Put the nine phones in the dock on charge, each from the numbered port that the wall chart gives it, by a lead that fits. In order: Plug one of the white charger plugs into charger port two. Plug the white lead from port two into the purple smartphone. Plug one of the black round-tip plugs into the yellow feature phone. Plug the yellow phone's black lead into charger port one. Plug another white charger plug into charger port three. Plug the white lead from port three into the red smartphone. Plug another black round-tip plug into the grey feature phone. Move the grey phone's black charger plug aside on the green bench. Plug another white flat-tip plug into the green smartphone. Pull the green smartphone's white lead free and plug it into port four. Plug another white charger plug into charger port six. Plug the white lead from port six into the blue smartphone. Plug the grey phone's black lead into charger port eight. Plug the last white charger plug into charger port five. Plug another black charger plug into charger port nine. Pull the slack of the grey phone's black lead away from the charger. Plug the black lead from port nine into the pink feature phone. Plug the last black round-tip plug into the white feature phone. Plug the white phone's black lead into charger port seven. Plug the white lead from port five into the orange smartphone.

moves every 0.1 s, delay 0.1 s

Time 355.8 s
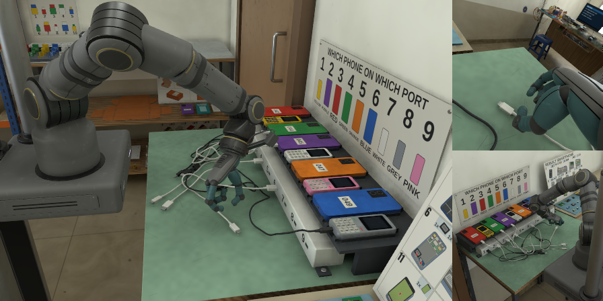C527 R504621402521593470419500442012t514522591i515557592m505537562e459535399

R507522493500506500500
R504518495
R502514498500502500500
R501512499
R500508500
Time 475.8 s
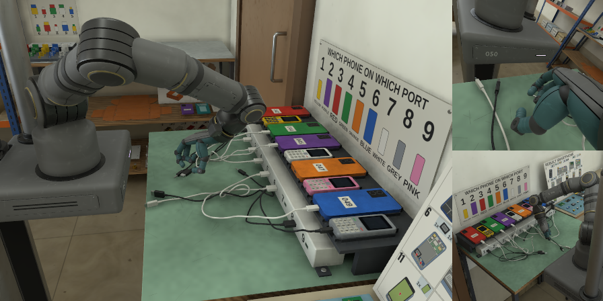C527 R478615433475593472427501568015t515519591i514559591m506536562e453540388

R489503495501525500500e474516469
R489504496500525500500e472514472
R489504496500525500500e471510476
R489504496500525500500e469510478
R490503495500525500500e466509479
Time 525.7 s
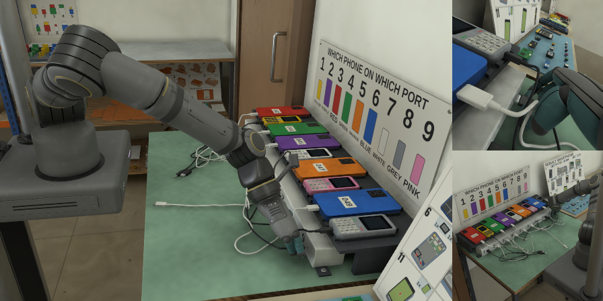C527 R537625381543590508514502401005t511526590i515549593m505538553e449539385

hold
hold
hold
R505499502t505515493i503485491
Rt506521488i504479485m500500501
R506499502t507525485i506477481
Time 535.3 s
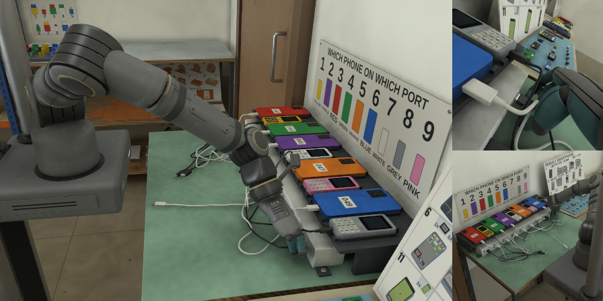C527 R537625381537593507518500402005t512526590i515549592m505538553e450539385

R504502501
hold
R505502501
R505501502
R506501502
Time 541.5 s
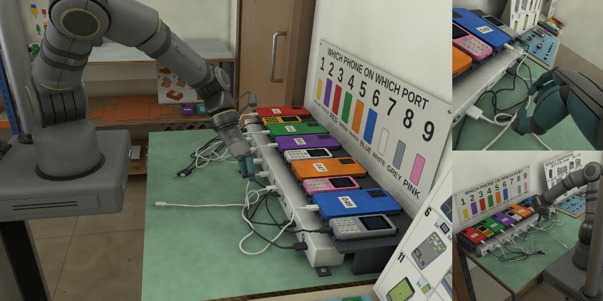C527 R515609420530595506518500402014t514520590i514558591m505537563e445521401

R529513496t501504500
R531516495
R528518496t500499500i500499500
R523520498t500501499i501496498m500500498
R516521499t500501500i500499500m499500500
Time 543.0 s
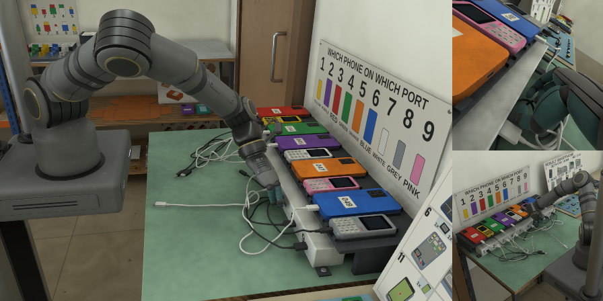C527 R530625419531595506519500402007t515526591i515554591m505537562e460536400

hold
R501503499499500503500
R501506498499500505500
R502508497498500506500
R501509497498500507500
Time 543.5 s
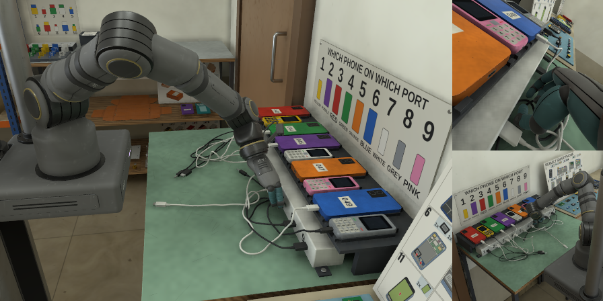C527 R530626418527596505519500402007t515525590i515554591m505537562e461537400

R502509496498500507500
R501508496499500507500
R501506497
hold
hold
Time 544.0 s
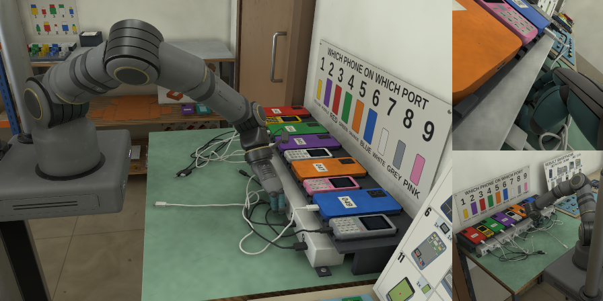C527 R531629417519598504519500402008t514525590i515554591m505537562e463539401

hold
R500501499
Rt500503500i500498500
Rt500505500i500495500
R500501499
Ri501495500
Ri501495500
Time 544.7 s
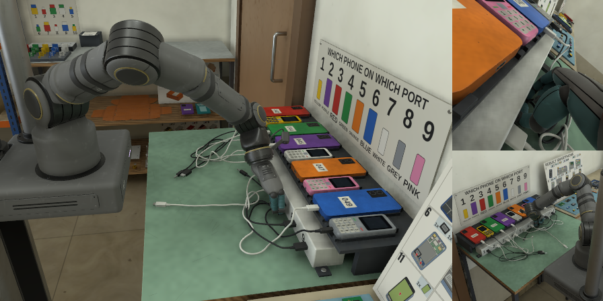C527 R531629417519598504519500402003t515528590i515549592m505537562e463540401

Rt500497500i501495500
Ri501495500
Ri501495499
Ri500495498
Ri500495498
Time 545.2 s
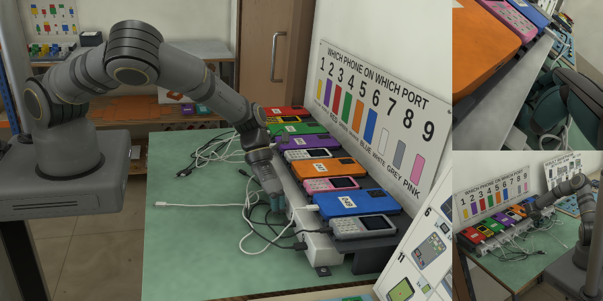C527 R531630417519598504519500402002t515526590i516544592m505537562e463540401

Ri500495498
Rt500502500i501498499
Rt500506498i501495497m500500498
Rt500509497i501493495m500500497
Rt500509497i501492495
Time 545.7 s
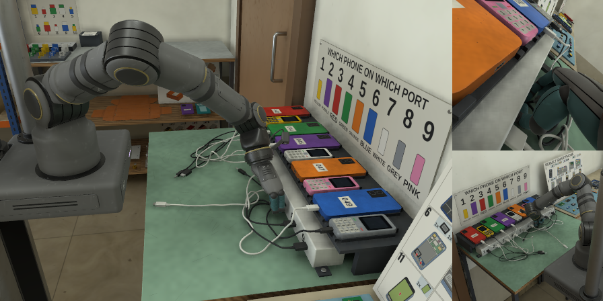C527 R531629417519598504519500402000t515527590i517541591m505537560e463540401

Ri501493495m500500497
Rt501509497i501493495
Rm500500497
hold
Rm500500498
Rm500500498
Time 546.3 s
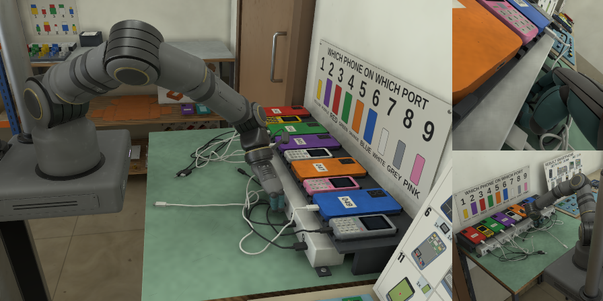C527 R531629417519598504519500402000t515528590i516541591m505537555e463540401

Rm500500498
Rm500500498
R500499499t501510496i502492494m500501498
R499495498500500498500i502491494
R498491496500500497500
R497488495501500496500t501510496
R496487493501500495500
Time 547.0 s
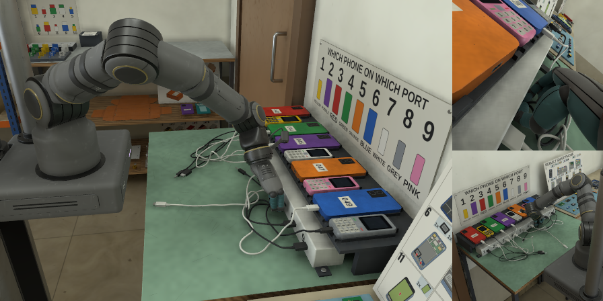C527 R530628416521598504519500402000t515528590i516541591m505538553e462537400

R495487490501500495500
R493487486501500494500t501510495
R492488484501500494500
R490489483501500494500e481488490
R490489483501500495500
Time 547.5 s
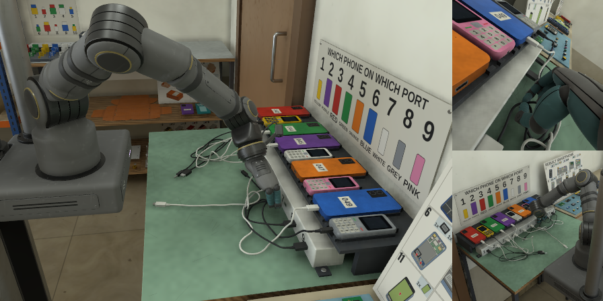C527 R528623412529596505519500402000t515528590i516541591m505538553e455532397

R491490484501500495500
R495493489
R497497494
hold
hold
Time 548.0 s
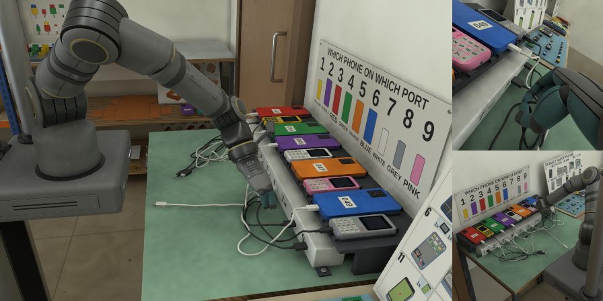C527 R525620407534594506519500402000t515528590i516541591m505538553e450529395

hold
R499493496
R498486491
R496480488
R496479487
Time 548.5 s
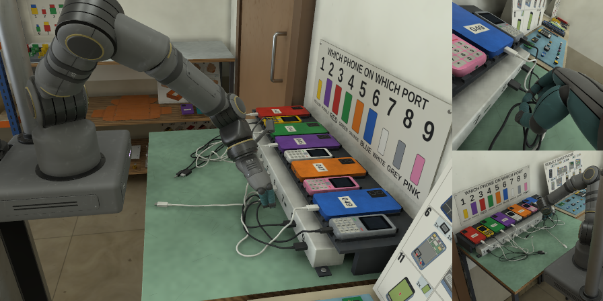C527 R525616405534594506519500402000t515528590i516541591m505538553e447526395

R496480485
R497481483
R497483481
R498485480
R499486479e486495496
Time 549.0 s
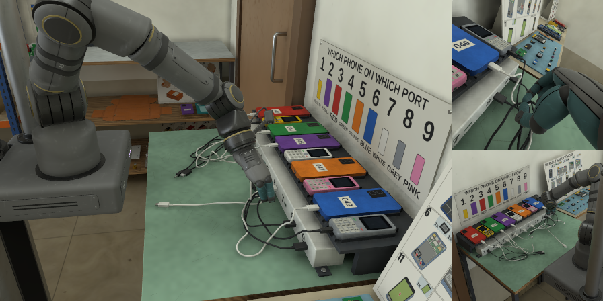C527 R523609398534594506519500402000t515528590i516541591m505538553e440521395

R499488479
R499491484
hold
hold
hold
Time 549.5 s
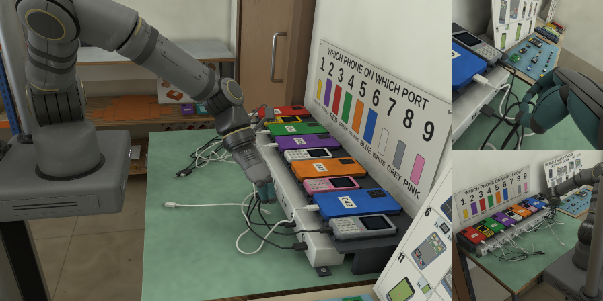C527 R523606393534594506519500402000t515528590i516541591m505538553e437520394

hold
hold
hold
hold
hold
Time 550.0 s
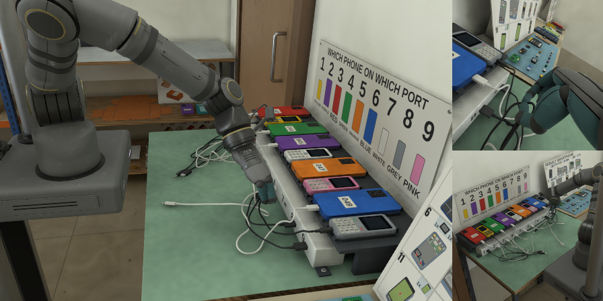C527 R523606392534594506519500402000t515528590i516540591m505538553e437520394

hold
hold
hold
hold
hold
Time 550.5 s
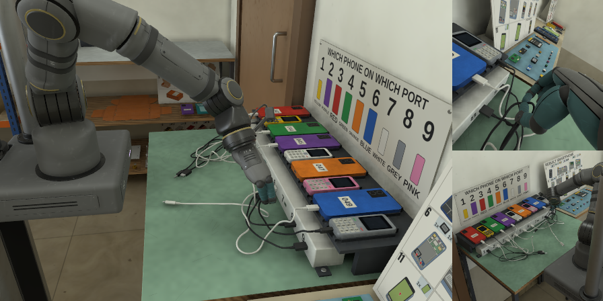C527 R523606392534594506519500402000t515528590i516541591m505538553e437520394

hold
hold
hold
hold
hold
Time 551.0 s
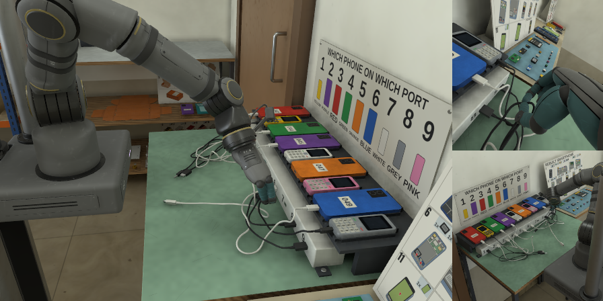C527 R523606392534594506519500402000t515528590i516541591m505538553e437520394

hold
hold
hold
hold
hold
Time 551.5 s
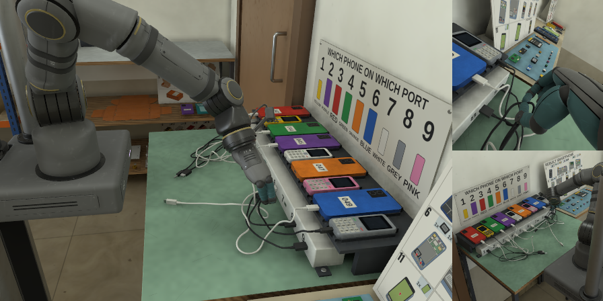C527 R523606392534594506519500402000t515528590i516541591m505538553e437520394

hold
R501500493500498499500
R501500486501496499500
R500500480504493500500
R500500479508491500500
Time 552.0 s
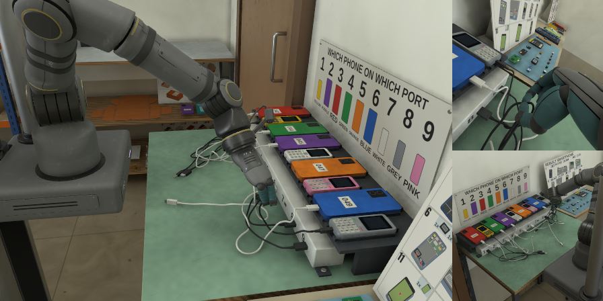C527 R523606389534594509522501403000t515528590i516541591m505538553e435520393

R500499478510490501500
R499499479512488501500
R496500481512485502500
R492501485511481502500
R488501489508478502500
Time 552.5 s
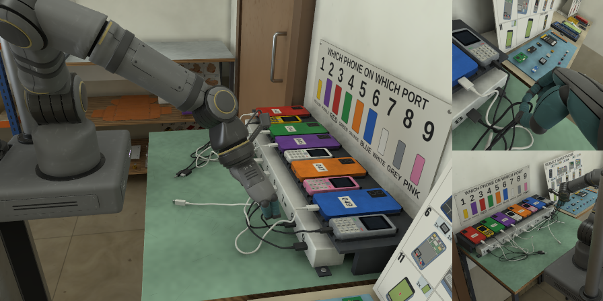C527 R522606382528592529539516410000t515528590i516541591m505538553e427523386

R485501492504476501500
R483502495499476498500e470514482
R482503496494476496500
R482503497492476493500
R483503496491477492500t501510496
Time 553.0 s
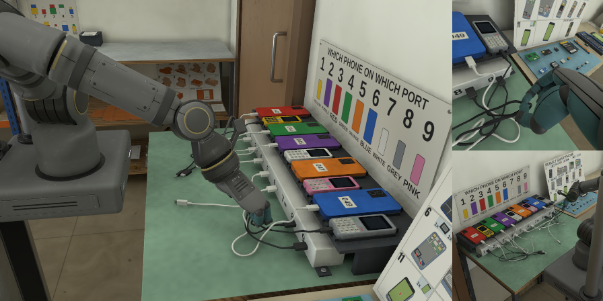C527 R515607380519592535567514427000t515529590i516540591m505538553e415528380

R484502497492479491500i502491493
R486502497493483492500
R491501499495488494500t501510495
hold
hold
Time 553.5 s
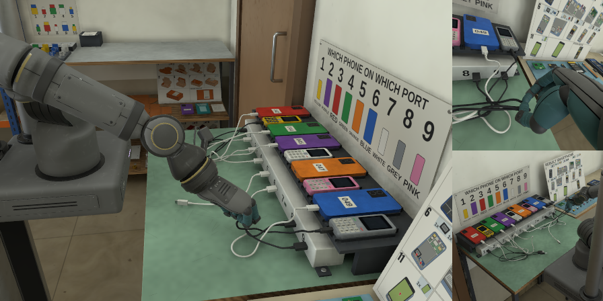C527 R510608379521593531582500443000t515529590i516540591m505538553e407530378

hold
hold
hold
hold
R493508501
R485516503
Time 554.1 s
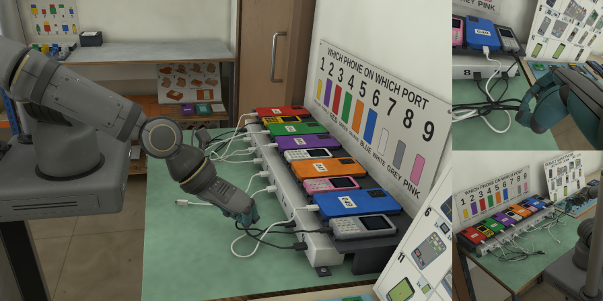C527 R509608379521593531583500444000t515529590i516540591m505538553e407530378

R479522505502500503500
R477524506504499506500
R479525506503499505500
R481525506501500501500
R483524507499500498500
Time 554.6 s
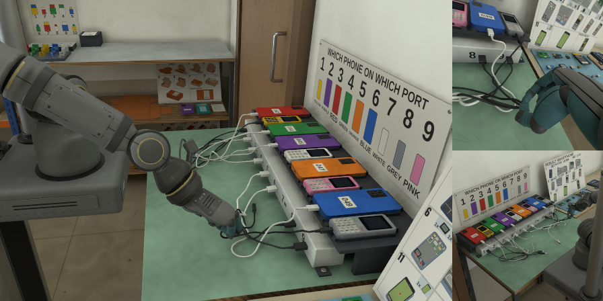C527 R501617380517593533583505444000t515529590i516540591m505538553e405530378

R485523507498501496500
R487522507
R489520506498501497500
R493514505t501505497i501497496m500500502
Rt500496501i499510500m500499504
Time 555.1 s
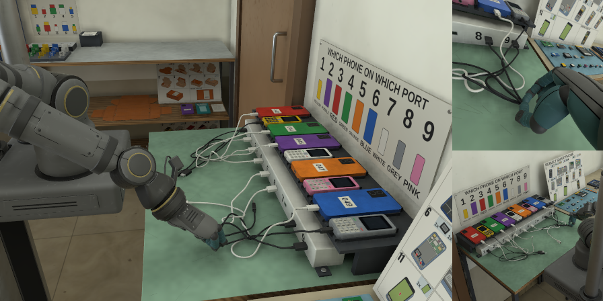C527 R495626383521593531583500444000t515529590i516540591m505538553e396542372

Rt499490500i497518500m500499508
Rt499488501i497519501m500500506
Rt499493500i498511500m500500505
hold
hold
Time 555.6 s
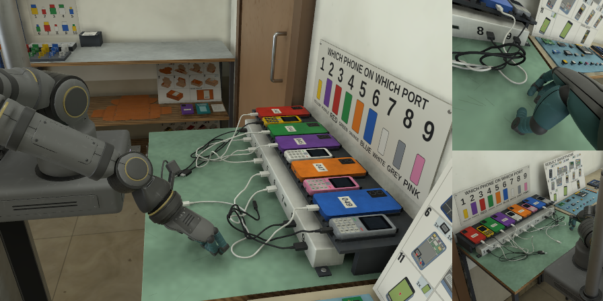C527 R495627383522593531582500443017t514519590i514560591m505537561e396543372

hold
hold
R501499500
R501493500
R501486501
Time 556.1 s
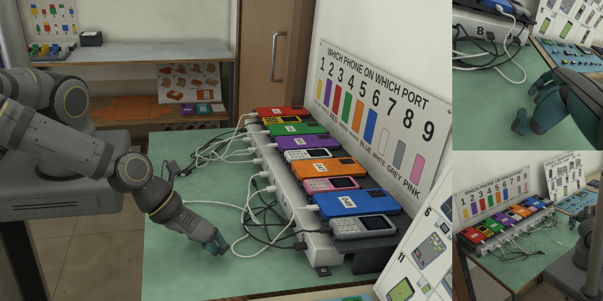C527 R495627383522593531582500443017t514519590i514560591m505537562e396543372

R501481502
R503478505e504475514
R508475511e507474514
R514473518500499500500e512475514
R520476528500496500500e519481509
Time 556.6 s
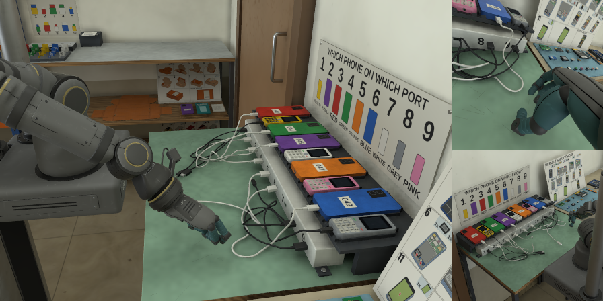C527 R496619385522593531582500443017t514519590i514560591m505537562e398532378

R526483535500493500500t500502500i500498500e525490502
R530492540500491500500t501505500i501495500e531500494
R532499541500489500500t501504500e536507490
R529503539500490500500t500501500i500499500e535510490
R525504534500491500500t500503499i500497499m500500499e532510492
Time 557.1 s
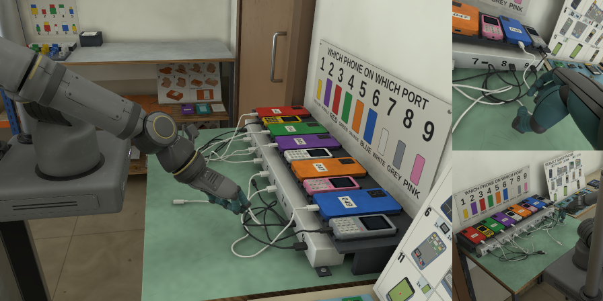C527 R506614400518593533588500453011t514523590i515556591m505537562e411531376

R517503523500494500500t500501500i500499500m500500501e521507496
Rt500501499i500497499m499500500e511504498
Rt500499501i500500501m500500501
hold
hold
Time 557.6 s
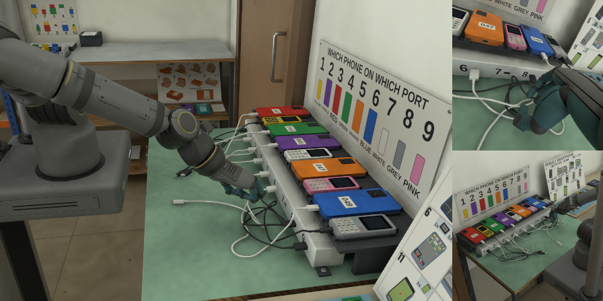C527 R512615407516593534591500459010t514523591i515555592m505537563e416533375

hold
Ri499502502
Rt500494507i498508509
Rt501483513i498520513
Rt501475512i499527509
Rt499475506i500523503
Rt499483501i501511500
Rt498492499i501505499
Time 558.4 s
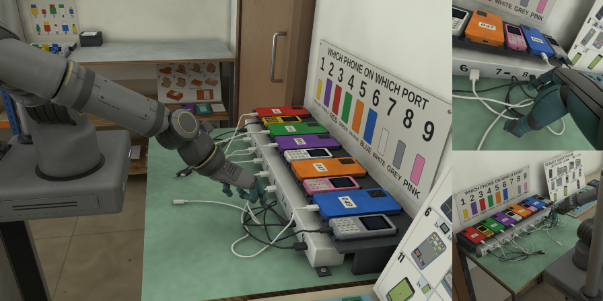C527 R512615407516593534591500459053t514496605i512586605m505537563e416533375

Rt499496499
hold
hold
R501500501500499500500t499505501i499494501
R501499501t499511501i499489501
R502498502500497500500t500512501i500489500
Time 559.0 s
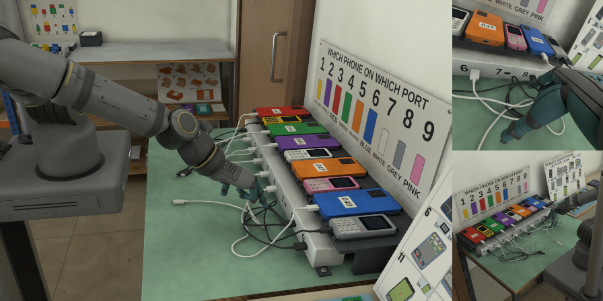C527 R512615407516593534591500459050t513495605i512580606m505537563e416533375

R503498503500497500500t500511500
R504497504499495501500t500510500i500493499
R505497505499494501500t500511500i500489500
R506496505498493501500t500510500i500488500
R507495506498492501500t500509500i500488500
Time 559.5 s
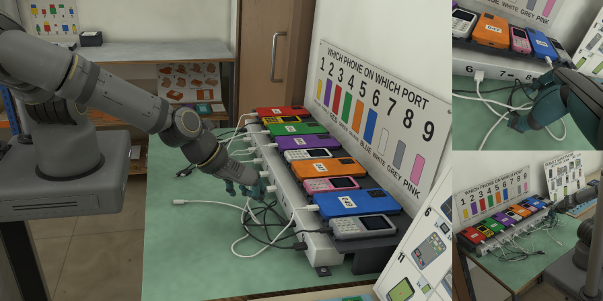C527 R513614409512593534594500465026t513512605i513564606m505537563e418530378

R508495507498491501500t500509500i500489500
R508495508498490500500t500509500i500494500
R509496509498489500500t500502500
R509497509498488500500t500505498i501492498m500500499
R509498509498488501500t500502500i500498500m499500500
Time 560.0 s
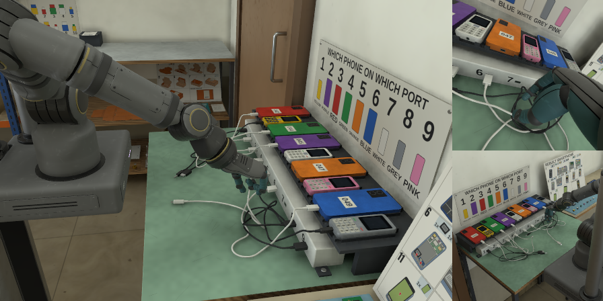C527 R516612412507594532598500479011t513522605i513553605m506537562e422529380

R509500509498488501500t500503499i500498499
R509502510498488500500t501508498i501494498m500500498
R510504509498488500500t500502500i500501500m501500500
R509505509498488500500t500503500i500498500
R509505509498489500500t500507498i501493498m500500498
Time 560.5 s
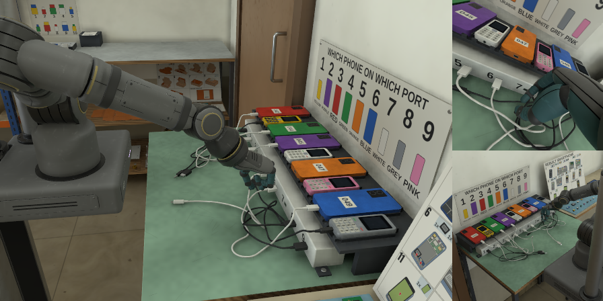C527 R519613416501595530600500496004t513527604i513550604m506537562e426536375

R508506508498490500500t499499501i499503501m500500501
R508506508498490500500
R507507507498491500500i499507502
R506506507498492500500
R505505505498494500500t500499500
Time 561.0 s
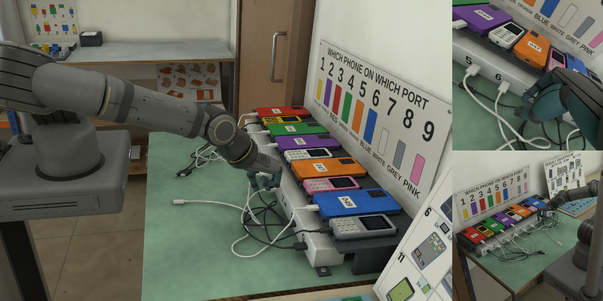C527 R522616419497596527600500510006t512526605i513552605m506537563e430543372

R504504504499495500500
R503503503
R502502502500498500500
hold
hold
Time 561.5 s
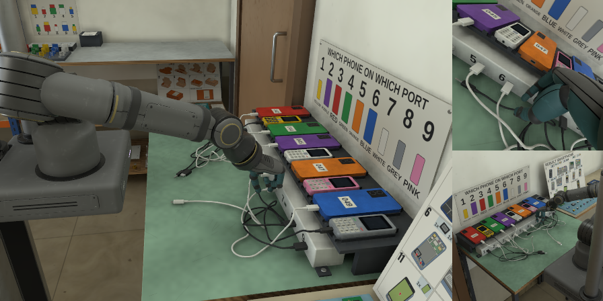C527 R523617420496596526599500515006t512526605i513553605m506537563e432545372

hold
R500508503
R499516505
R499520506
R499519505499499499500
R499517504
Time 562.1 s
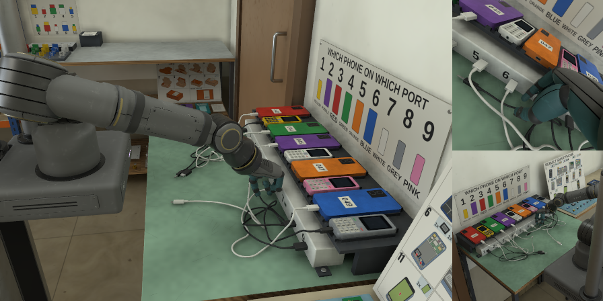C527 R523622421496596526599500515006t512526605i513553605m506537563e434546373

R500515503
R500510502500500500500
R500506501
hold
Rt500503500i500497500
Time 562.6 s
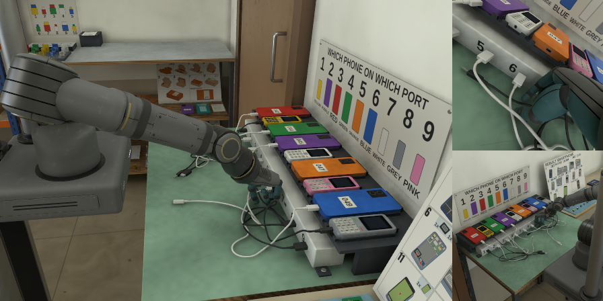C527 R522626422496597525599500515006t512526604i513553605m506537563e436546373

Rt500505500i500495500
Ri501494500
Rt501506500i501494500
Rt501506500i501494500
Rt501507499i501494499
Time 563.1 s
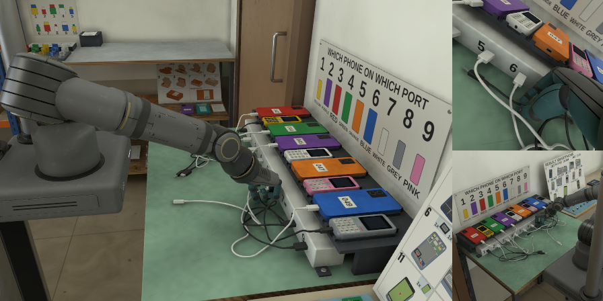C527 R522626422496597525599500515000t512529605i514545606m506537563e436546373

Rt500508499i501494498
Rt500508499i501495498
hold
Rt500509499
Rt501509497i501494498m500500499
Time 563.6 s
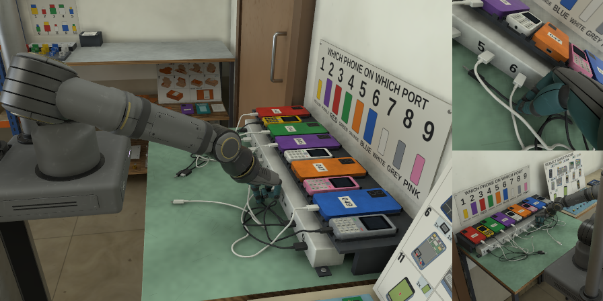C527 R522626422496597525599500515000t513532606i515540605m506537563e436546373

Rt501515494i502488495m500500497
Rt502523492i503483492
Rt502524491i503483491m500500497
Rm500500497
hold
